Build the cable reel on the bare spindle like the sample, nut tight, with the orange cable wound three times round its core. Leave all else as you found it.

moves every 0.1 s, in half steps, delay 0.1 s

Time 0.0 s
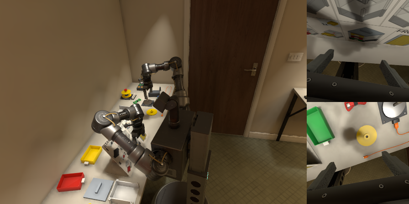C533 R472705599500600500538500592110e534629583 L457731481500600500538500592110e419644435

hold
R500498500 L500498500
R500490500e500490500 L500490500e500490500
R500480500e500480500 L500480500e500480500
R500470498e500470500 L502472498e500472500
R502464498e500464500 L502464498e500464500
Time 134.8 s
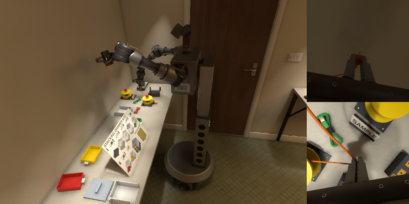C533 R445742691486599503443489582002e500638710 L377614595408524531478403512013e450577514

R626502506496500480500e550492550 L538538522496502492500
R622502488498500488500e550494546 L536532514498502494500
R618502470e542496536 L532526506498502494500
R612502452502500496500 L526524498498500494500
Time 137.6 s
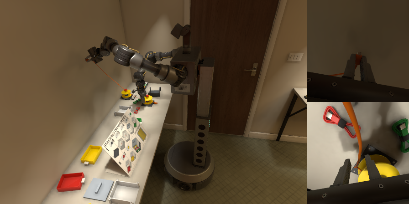C533 R453746637500600500451500587034e483644678 L362605581415542533463409519013e451578504

R476452484496500506500 L488480492
R466430478494500508500 L488478490e506488504
R460416474494500510500 L492482494
R456410472494500510500
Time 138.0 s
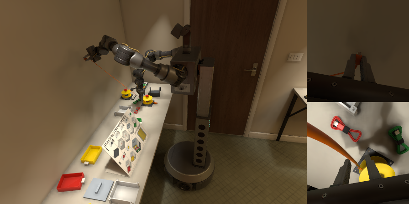C533 R448738634497600498451500587034e482639678 L359602580415542533463409519013e452577505

R456410472494500510500 L498496498
R458414472496500510500e496442488 Le500500500
R464426476496500508500e498448490
R474446482496500506500
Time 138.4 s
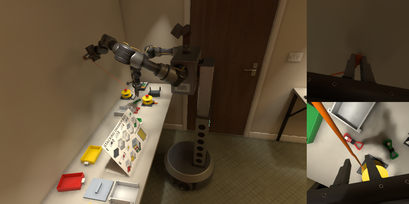C533 R439719629489599494451500587034e481627677 L359601580415542533463409519013e452576505

R484466488
hold
hold
hold
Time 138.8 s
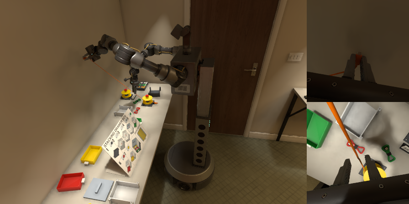C533 R436711626487599492451500587034e481622676 L359601580415542533463409519013e452577505

hold
R500500500
hold
hold
R500500500500500500466
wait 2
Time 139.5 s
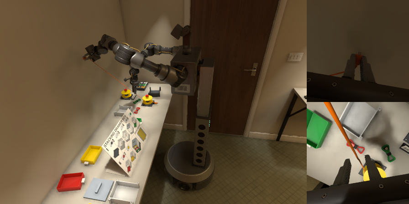C533 R435711626487599492451500587033e481622676 L359601580415542533463409519013e452577505

hold
hold
hold
R498502498 L502500500
R486514490500498502500 L506514506
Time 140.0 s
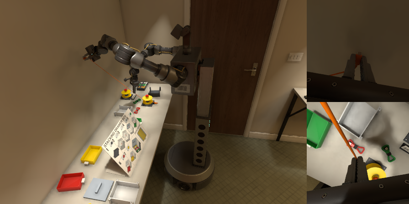C533 R435712626487599492451500587002e481622676 L359601580415542533463409519013e452577505

R470532482500496506500 L512530512
R452558478500494512500 L518544516500500498500
R438578484498494518500 L522550516
R432586510500494524500 L524556518500500496500
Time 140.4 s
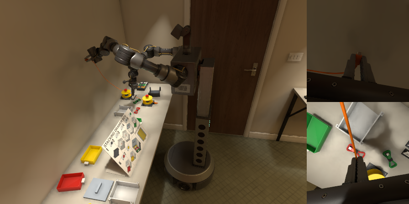C533 R430718623483598492449498586002e479627671 L361606582415542533463409519013e451578505

R432582542502494530500 L524558522500500496500
R440570574508494528500e512546528 L524556528498502496500
R450556598512498522500e512532530 L522554530498502496500
R466538612514500516500e514520540 L518550532500500494500
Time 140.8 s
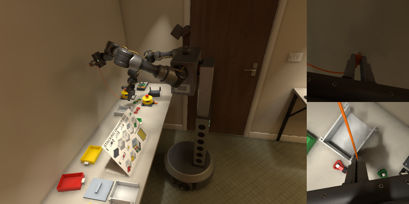C533 R417735630467594493446488584002e480640671 L366618586417544533460410519013e449582506

R484528616512500510500e518510552 L518552534500500494500
R500518620512500504500 L522550538498502494500
R516510622510502500500 L526550542498502494500
R532506620508502496500 L530548546500502494500
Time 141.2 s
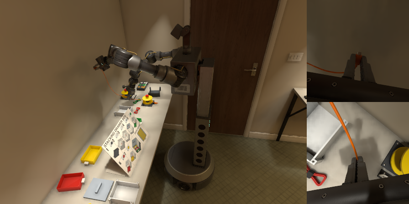C533 R412741653460592501448476582002e483643680 L370629592419547533457412520013e446584511

R548504616506502492500 L532548546500500494500
R562502606506500486500e538494574 L536548548500500492500
R574502598504500480500e542488570 L542548550498502492500
R588502586500502476500e538482562 L546550550498502492500
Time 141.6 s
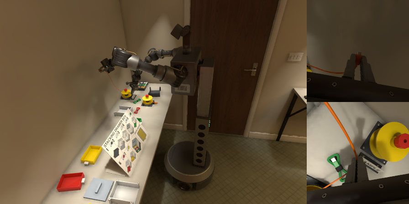C533 R421742677465594506447475581002e490641696 L376638602421551534453414520013e444587520

R598500574498502474500 L550546548498502492500
R610502560496500470500 L554544542500502492500
R618502544494500468500 L556540538500500492500
R624500526492500472500 L556538530500500492500e504498540
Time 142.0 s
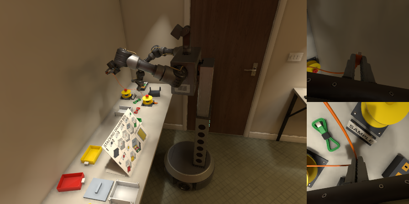C533 R441743692482598505444486581002e499638708 L386648612424556534449417522013e443589529

R628502508492500476500 L558534524498502492500
R624502488496500484500e554506550 L554528514498502492500
R618502470498500490500 L552524504498502492500
R612502452 L546520494500502490500
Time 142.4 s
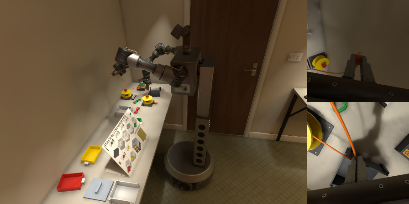C533 R466743695498600501443498582002e510637719 L398655617428560534444420523013e444589536

R602502436 L540514486500500492500
R590502418e502514500 L530510476498500492500
R576504406e476516480 L522506470498502492500
R558504396e452518460 L510498464500502492500
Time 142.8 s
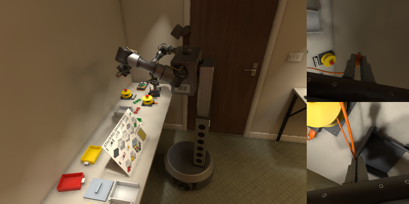C533 R487744682500600500443500582002e516640724 L406659614432564534440424524013e444588536

R540504386 L500494460500500492500
R518502382 L486488456500500492500
R498502380 L476482456500502494500
R474502386 L464474458500502494500
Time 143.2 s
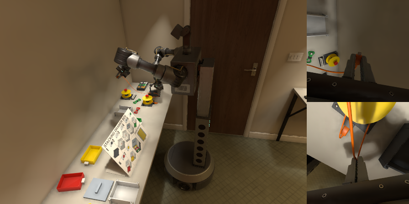C533 R496745660500600500442500582002e503644712 L407658607436568535436427525013e444587526

R452504392e430508394 L456468460498500494500
R430504406 L448462464
R412504420 L442456470500500496500
R398502446498504502500 L440450476500502496500
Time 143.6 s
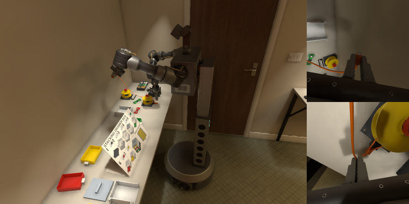C533 R487745638501600501443500582002e489647691 L398652598438571535434430526013e445587516

R390504470498508502500 L442446480
R390504500500512502500e486490468 L450448484500500498500
R396504522500512502500e488490474 L460454490
R420502534500510502500 L476470494
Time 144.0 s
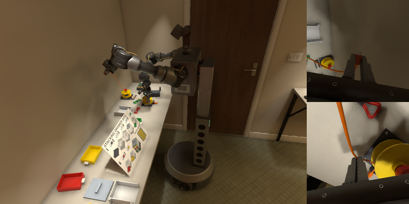C533 R465746631501600500447500585002e484646680 L386641594441572535432431526013e446585512

R448502534500506500532 L488484496500500500500
R476502522 L496492498
R492500510
hold
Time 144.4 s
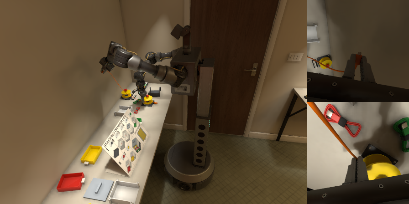C533 R453747637501600500451501587008e483646679 L382637593441573535432432526013e447584512

hold
hold
R500496498 L498498500
R492482494498500502500 L492488496
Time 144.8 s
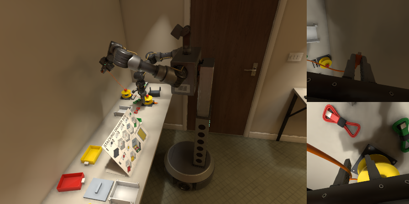C533 R453747637501600500451500587034e483645679 L382637593441573535432432526013e447584512

R482462488498500506500 L484476492
R468438480496500508500 L482468488
R458418472496500508500 L484470488
R454406470494500508500 L490480492
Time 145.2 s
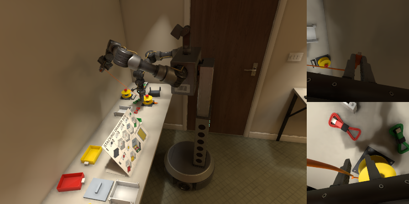C533 R449740635497600498451500587034e483641679 L380633592441573535432432526013e447583512

R452404468494500510500e492436488
R452408470494500510500e494434488
R454412472494500510500
R464430478496500508500
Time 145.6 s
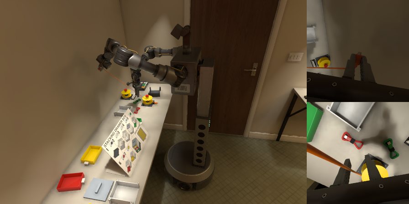C533 R440721629491599494451500587034e481629677 L379631591441573535432432527013e448582512

R476452484
R488476490498500502500 L498496498
hold
hold
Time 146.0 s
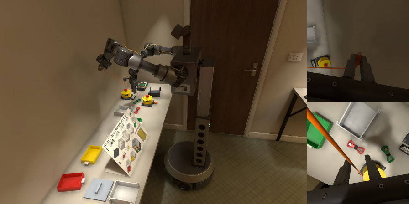C533 R434710625487599492451500587034e481622675 L379631591441573535432432527013e448582512

hold
hold
hold
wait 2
R508496500
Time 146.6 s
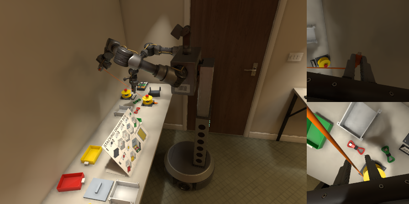C533 R434710625487599492451500587034e481622675 L379631591441573535432432527013e448582512

R516492500
R520490500
R518492498
R510494498
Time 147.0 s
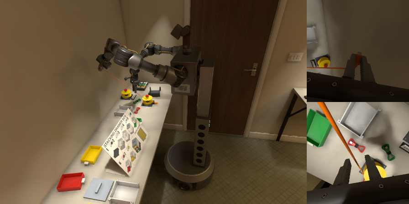C533 R437708625487599492451501587034e481622677 L379631591441573535432432527013e448582512

hold
hold
R500500500500500500466
hold
